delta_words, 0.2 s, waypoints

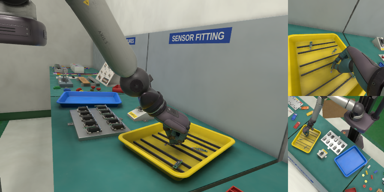R 114 257 519, 9 95 29, 100 -7 -7, 0, tips 15 41 125, 16 54 126, 6 44 66, -10 40 59, -21 40 54. Base. Camera 1096, 2 23 97, 100 -7 0

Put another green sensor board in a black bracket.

R up 2 tipaway 0t500507498i501493498m500500500r500501499l500501499 B500500500
